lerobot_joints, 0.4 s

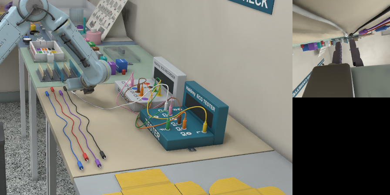R joints 64 38 -19 107 50 83 15, 310 -459 36, 78 15 -61, -19 98 -1, 19. Torso joints 397. Base. Camera -1291 -114 659, 87 -34 -37, -34 -94 8
{"j1.pos": 64.5, "j2.pos": 38.3, "j3.pos": -19.3, "j4.pos": 106.5, "j5.pos": 49.6, "j6.pos": 82.6, "j7.pos": 15.3, "grip.pos": 27, "t1.pos": 397.4, "forward.pos": 0.0, "left.pos": 0.0, "turn_left.pos": 0.0}

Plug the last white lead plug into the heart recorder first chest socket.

{"j1.pos": 62.7, "j2.pos": 38.8, "j3.pos": -19.1, "j4.pos": 107.8, "j5.pos": 52.7, "j6.pos": 80.5, "j7.pos": 15.1, "grip.pos": 27, "t1.pos": 397.4, "forward.pos": -0.2, "left.pos": 0.0, "turn_left.pos": 0.0}
